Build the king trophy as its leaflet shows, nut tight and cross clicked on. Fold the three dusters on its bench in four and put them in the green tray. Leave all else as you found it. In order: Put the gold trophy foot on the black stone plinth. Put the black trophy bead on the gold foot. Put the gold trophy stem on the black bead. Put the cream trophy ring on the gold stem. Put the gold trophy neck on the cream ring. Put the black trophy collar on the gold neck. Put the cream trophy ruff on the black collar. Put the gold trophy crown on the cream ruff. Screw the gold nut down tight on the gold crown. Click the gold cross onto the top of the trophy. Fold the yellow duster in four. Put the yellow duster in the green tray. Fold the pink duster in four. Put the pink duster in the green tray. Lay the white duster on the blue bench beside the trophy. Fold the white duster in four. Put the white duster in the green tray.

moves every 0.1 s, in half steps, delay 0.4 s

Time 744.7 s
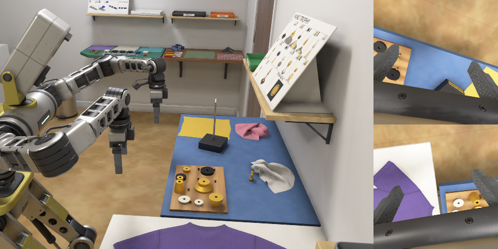C524 R451642483500600500497500600110e427597416 L473641577500600500497500600110e416598619

hold
R499500496502504499500 L499498498498496501500
R498498492504512501496 L497498497497492503497
R494496487505522503500 L492496496493488504500
R492496482507530502500 L490494495491482505500
R491494478508534499500 L490492495492480507500
R491494478509534501495 L489492493490480508496
R491496478509534501500 L492492494490480508500
R493496477509534501500 L490492495490478508500
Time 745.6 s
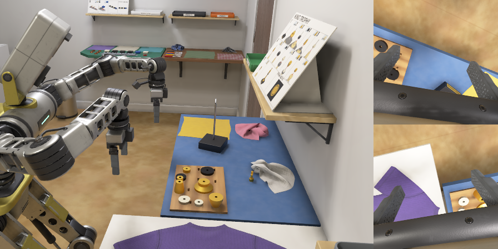C524 R450641481500600504512496599106e424598412 L472640576497600495487504599107e415598620

R493494477509534501500 L489492493490478508500
R491494478509534501495 L492492494490480508496
R493496479509534501500 L492492494490480508500
R493496479509534501497 L489492493489480506500
R493496477509534501500e464504472 L489492493489480506500
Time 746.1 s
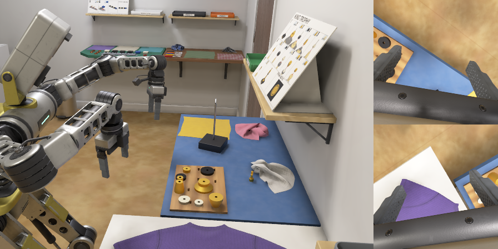C524 R447640474502599513544488589101e416600404 L469638574492599485467512594103e414599621

R493494477509534501500 L492492494490478508496
R493494477509534501500 L494492494492478507500
R493494477509532501495 L492492494490480508500
R493494477509532501500 L490490495490480508500
R493496477509534501500 L491492492490480508497
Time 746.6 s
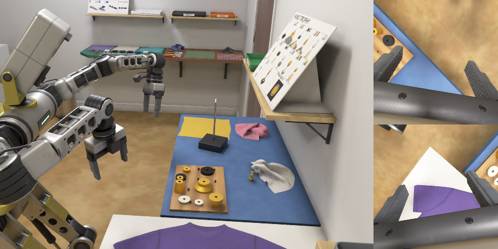C524 R445638468507598521572481566093e407602396 L466636572490596473447518583095e412600624

R493496477509534501500 L493492492489480506500
R493494477509534501495 L492492494489480506500e485498511
R493494477509534501500 L492490494490480508500
R494496477509534501500 L492490494492478507496
R494496477509534501500 L492492494492478507500
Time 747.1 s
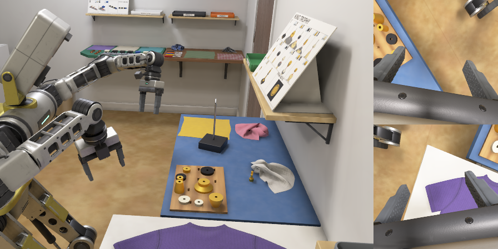C524 R443637462513596526588477541088e398605391 L464633570490592463432521570092e409601626

R494494477509534501495 L492490494490480508500
R494494475509534501500 L492490494490480508500
R492494475509534501500 L494492494489480506496
R492496475509534501500 L494492494489480506500
R494496477509532501495 L494492494490480508500
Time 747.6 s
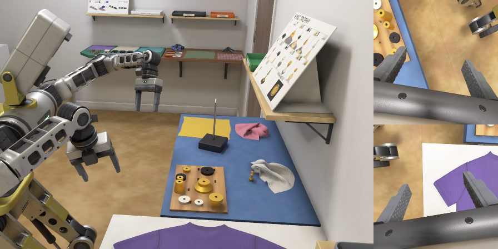C524 R441635455521593529597476505078e389609387 L462631569493587452417522551088e405601629

R494494477509532501500 L494490494490478508500
R494494475509534501500 L492490494490478508496
R492496475509534501500 L492490496490480508500
R492496475509534501495 L494490496489480506500
R494494475509534501500 L494492496489480506500
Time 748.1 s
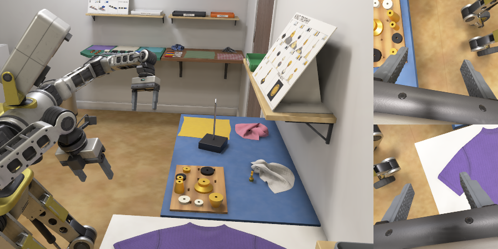C524 R440634448530591529594478472073e380613384 L460628567498582443407520531080e401603632

R494494475509534501500 L492492494490480508496
R494496475509534501500 L494492494490480508500
R494496475509534501495 L494490496492480507500
R494494475509534501500 L494490496492478507500
R494494475509534501500 L494492496489478506496
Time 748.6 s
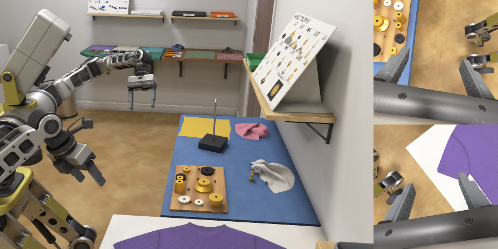C524 R438633441538589526579483442068e372617383 L458626566505576435402516511076e396605635

R491494473509534501500e484516501 L494492496489480506500e483506507
R491496473509534501495 L492490496490480508500e479498507
R494496475509534501500 L492490496490480508500
R492496475509532503500 L494490496490480508497
R493496477509530501500 L495492497490480508500
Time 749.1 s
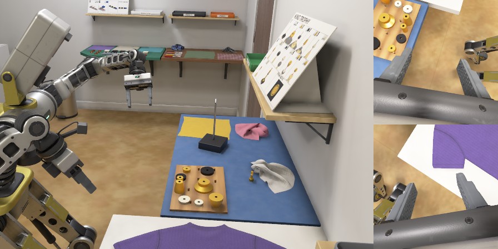C524 R436631434544587520556490418058e365621383 L456623564514570430401509490072e390606638

R494496477507528502497 L495492497491482505500
R494496481504524501500 L497494497493486504500
R496498487504518501500 L497496497495490504500
R498498492503510501500 L497498499498494501500
L500498500
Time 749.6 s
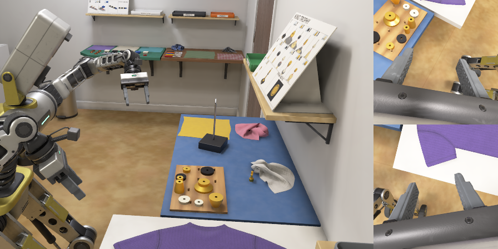C524 R434630428548587514530498405055e361624384 L455621563523565428404502471069e385607640

hold
R500502500500500500500
hold
R500500500 B500500503
B501500511
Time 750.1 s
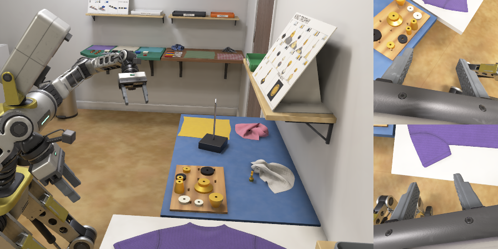C524 R433630426548587512524500403055e360624384 L455620563525564428405500468069e383608640

B501500523
R503500501 B501500534
L499500503 B502500544
R501500502 B503500553
B503500561
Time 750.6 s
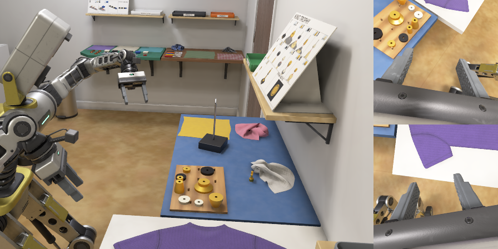C524 R436630429548587514527500404055e365624384 L453620566527564429406500465069e379608641

B503500568
L498500501 B503500573
R501500502 B503501576
B504501577
B504500577
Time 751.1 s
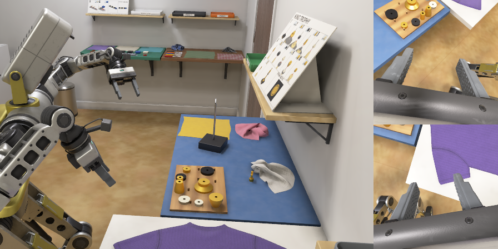C524 R456630451543587525549500413055e394624389 L439620589544564437418500443069e353608644

B503500575
B503500571
B503500566
B503500559
B502500551
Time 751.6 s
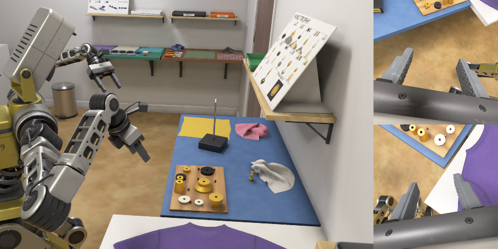C524 R471630484534587536572500431055e430624407 L415620610560564452437500422069e317608638

R499500498 B502500542
L502500499 B502500532
R501500497 B501500521
L502500499 B500500509
B505500502
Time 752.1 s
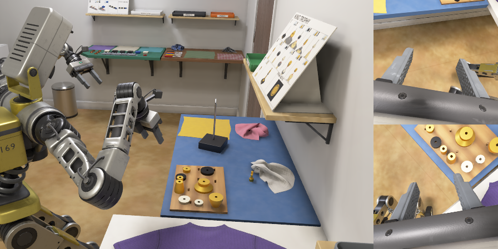C524 R476630506527587542584500446055e452624425 L397620620568564464453500412069e293608627

R499500498 B514500499
L503502501498500501500 B527500499
L503502501 B538500500
B548500500
B555500500
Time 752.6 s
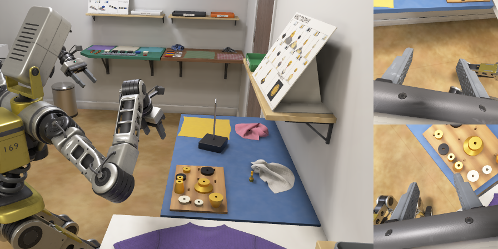C524 R478630512526587543586500449055e457624431 L395620623569564467456501410069e290608627

B561500500
B564500499
B564500499
B562500499
B558500500
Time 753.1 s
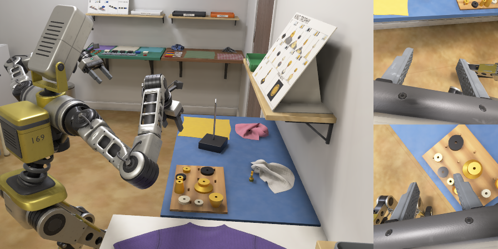C524 R499630534526587543586500449055e475624450 L416620646569564466456500410069e309608647

B552500500
B544500500
B534500499
B523500500
B511500500
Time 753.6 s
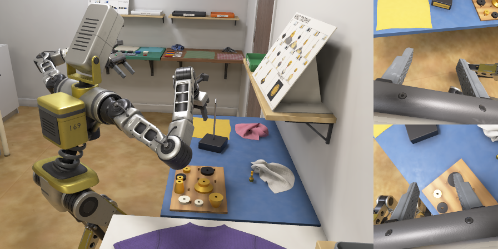C524 R519630556526587543586500449055e497624474 L437621667569564466456500410069e332608671

B502500496
B500500488
B503500477
B507500465
R502500499 L503500501 B509500455
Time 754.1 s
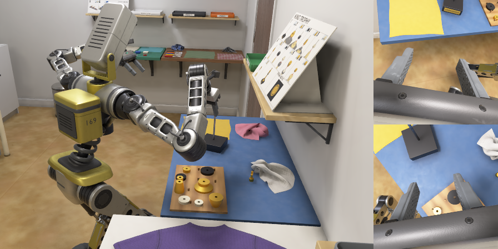C524 R526630563526587542585500448055e504624482 L445621675569564466456500410069e340608680

L502500499 B510500447
R499500498 B510499439
L502500499 B511499432
B512499427
B513499424
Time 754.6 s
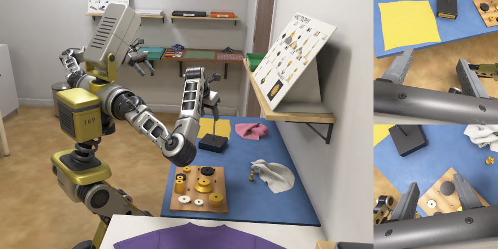C524 R526630549532587538577500437055e493624471 L462620671563564456443500418069e358608691

B513499423
B513499423
R499500498 B513499424
B512500426
B511500431
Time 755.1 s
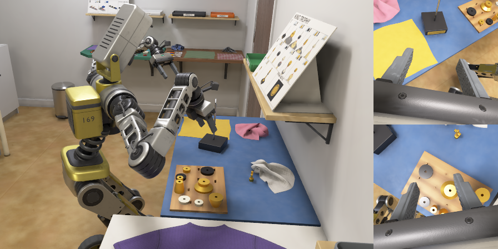C524 R521630521541587528557500418055e468624456 L493620656549564441423500436069e400608704

B510499438
B509499446
B508500454
R501500502 B506500464
L499500503 B504500474
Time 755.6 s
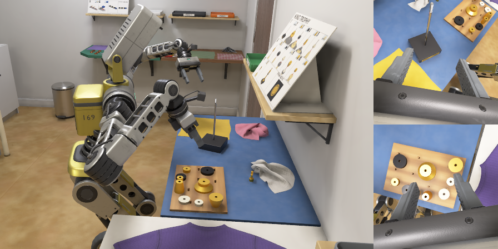C524 R509630496547587516533500405055e440625448 L519620635531564430409500460069e441608705

B502500485
R501500502
L499500503
hold
hold
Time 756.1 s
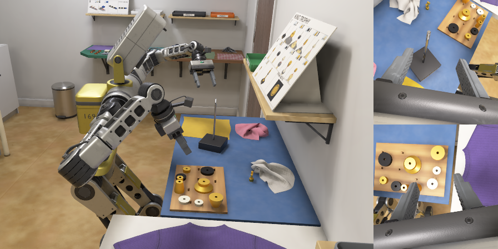C524 R502630486549587510520500402055e427624447 L528620622522564427404500471069e460608702

hold
L510502474
L519506448
L521508436
L522506438
L523506440
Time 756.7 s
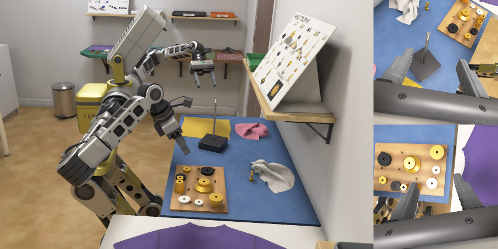C524 R502630487549587510521500402055e428624447 L529620621522564426404500471069e461607702

L522506445
L512504465
hold
L500500500
hold
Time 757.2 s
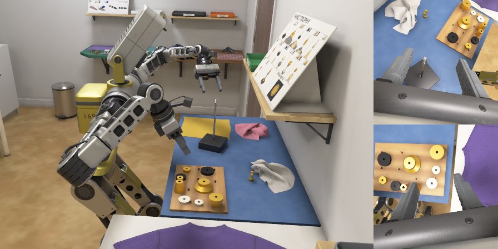C524 R502630487549587510521500402055e428624447 L534622606522564427404500471069e474602695

L499500496
L494498481
L489498459500500500497e514478485
L483500434
L480500418
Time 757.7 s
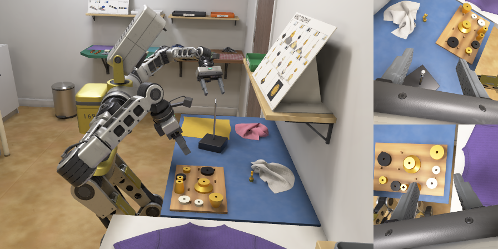C524 R502630487549587510521500402055e428624447 L535623602522564427404500471069e475602695

L478500413
L478500413500500500497
L476506413
L479510414e534458443
L481520416
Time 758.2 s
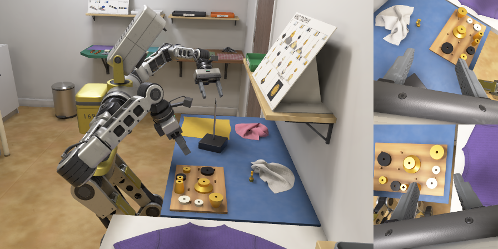C524 R502630487549587510520500402055e428624447 L531622587522564427404500471066e483595687

L484530419
L488542424
L491550427
L493556433
L494560437
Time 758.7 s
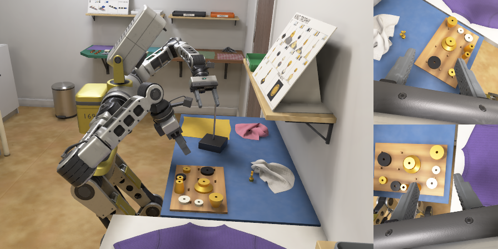C524 R502630487549587510521500402055e428624447 L525627561522565427404500471063e493585670

L497564438
L497564438
L497566438
L497566440
L497564440e535568445
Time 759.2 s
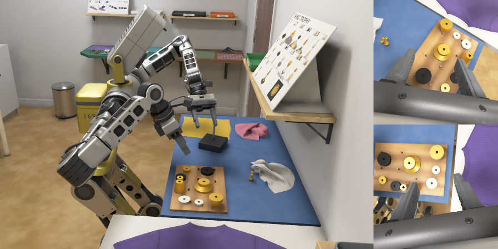C524 R502630487549587510520500402055e428624447 L523641544522565427404500471063e501581649

L497562440e528568443
L499556444e521566447
L499550452e512554454
L498538463
L498528473
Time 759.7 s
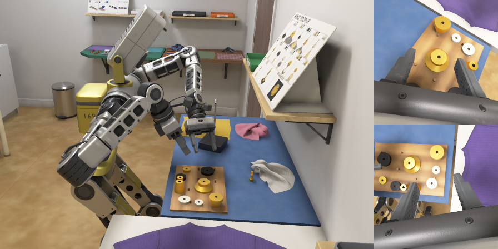C524 R502630487549587510521500402055e428624447 L522659527521564427404499471063e510595631

L500514487
hold
L500500500
hold
L500502500500500500497
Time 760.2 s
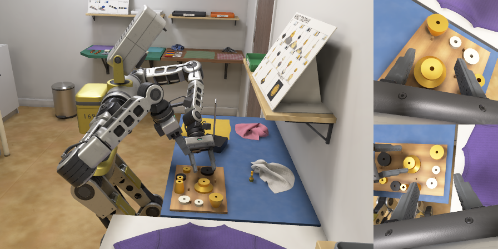C524 R502630487549587510521500402055e428624447 L521670516522564427404499471063e512605622

L500514500
L500530500
L502536499
L500536500500500500497
L500536500
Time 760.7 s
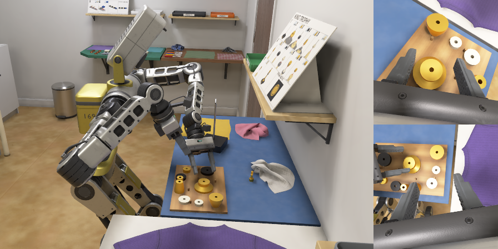C524 R502630487549587510521500402055e428624447 L521671516522564427404500471060e512607622

L500534500e501530497
L500522500e500516494
hold
hold
L500500500500500500493
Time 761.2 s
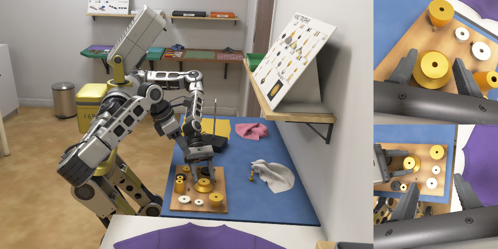C524 R502630487549587510521500402055e428624447 L521681516522564427404500471057e513616622

hold
L500498500500500500493
hold
L500500500500500500493
hold
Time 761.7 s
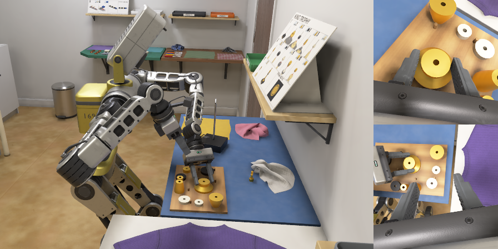C524 R502630487549587510521500402055e428624447 L521682516522564427404500471044e513617622

hold
hold
L500480500
L500454500500500500500
L501426502e493428504
L501412504e487412504
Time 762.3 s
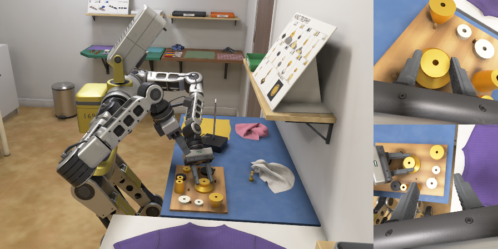C524 R502630487549587510521500402055e428624447 L521682516522564427404500471043e513617622

L501406510e482412510
L503406516e476412518
L504408524e470414524
L505412530e468422531
L506412532
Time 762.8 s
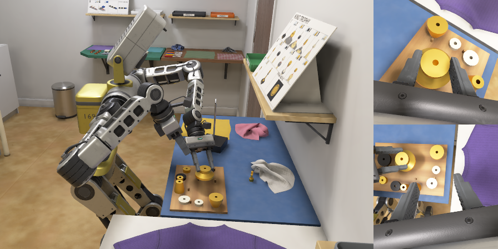C524 R502630487549587510521500402055e428624447 L521663517522564427404500471043e510598623

L506412532
L507414534
L506416538
L507422548
L511432560
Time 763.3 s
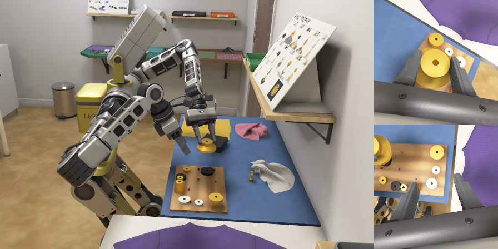C524 R502630487549587510521500402055e428624447 L523636526522564427404500471043e503580633

L516452575
L517472585
L518488589
L519496591
L520500592
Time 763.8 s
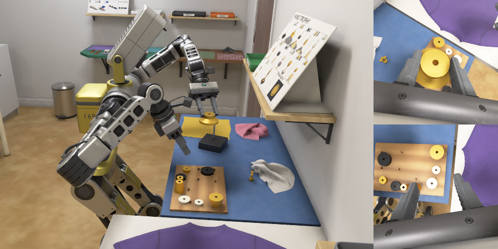C524 R502630487549587510521500402055e428624447 L526618542522564427404500471043e500580651

L518502593e469532573
L517502591
L519502591
L520502592
L520502592
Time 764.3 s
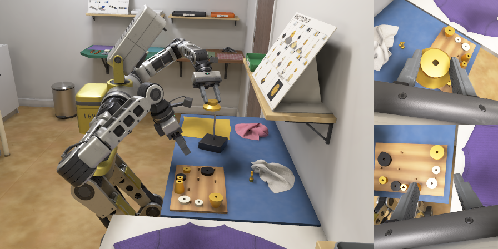C524 R502630487549587510521500402055e428624447 L530617567522564426404500471043e493589673

L519500591
L518502589
L516504581e461518534
L514506569e467518528
L509512546e478516518
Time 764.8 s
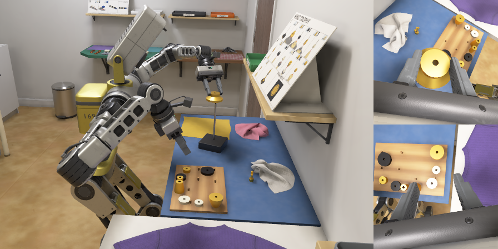C524 R502630487549587510521500402055e428624447 L535617592522564426404500471043e483599688

L504522524
L503514510
hold
hold
hold
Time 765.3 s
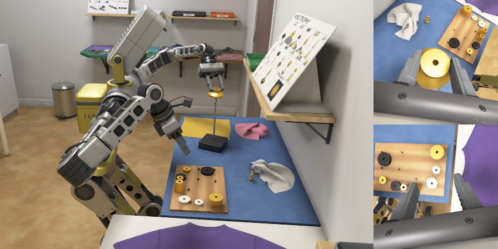C524 R502630487549587510521500402055e428624447 L538621606522564427404500471043e476604695

L500500500
L500502500
L500506500
L500508500
L498508501
L498508501
L500510500
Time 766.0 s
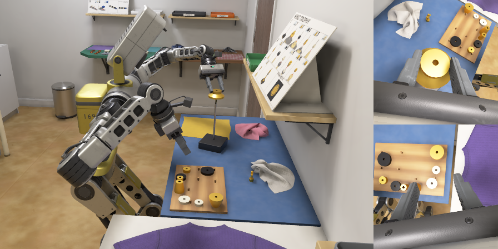C524 R502630487549587510521500402055e428624447 L538622606522564427404500471043e476604695

L500510500
L500508500
L500508500
L500508500
L500508500
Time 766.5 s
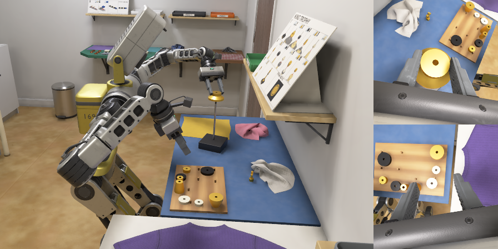C524 R502630487549587510521500402055e428624447 L538624606522564427404500471043e476605695

L500508500
L500508500
L498508501
L498508501
L500510500
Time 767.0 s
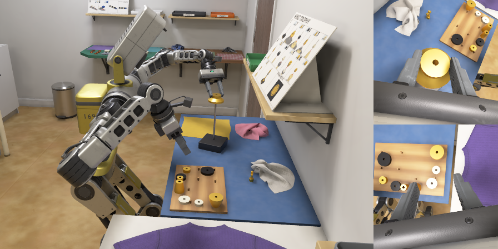C524 R502630487549587510521500402055e428624447 L538627606522564427404500471043e475606696

L500510500
L500508500
L500506500
L500506500
hold
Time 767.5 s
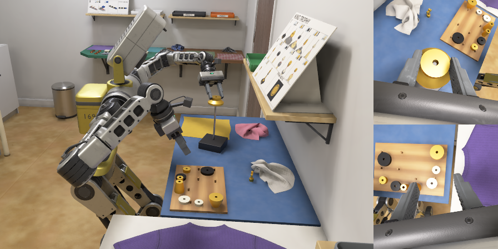C524 R502630487549587510521500402055e428624447 L538630606522564427404500471043e475607696

L500502500
hold
hold
hold
L500500500
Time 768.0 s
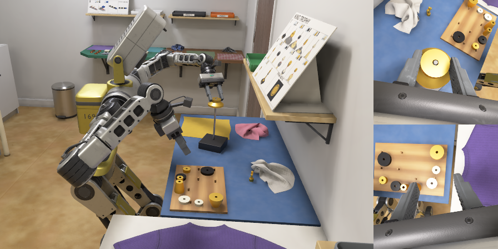C524 R502630487549587510521500402055e428624447 L538631606522564427404500471043e475608696

L500506500
L500510500
L500510500
L498510501
L498510501
L501510502
